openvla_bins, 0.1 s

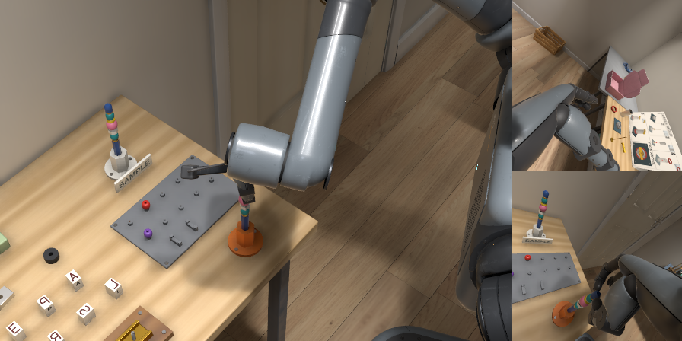R -13 23 1203, 1 64 77, 2 -77 64, 5, tips 17 31 107, 25 59 109, 6 45 64, -13 42 57. L 47 313 721, -85 -18 49, 34 -91 24, 96, tips 17 13 122, 29 -106 123, 6 -107 125, -18 -107 121. Base. Camera 1099, 0 -63 -77

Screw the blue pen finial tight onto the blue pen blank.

128 127 129 128 104 101 26 128 127 128 128 129 128 128 128 128 128 128 128 128 128 128 128 128 128 255 128 128 128 128 128 128 128 128 128 128 128 128 128 128 128
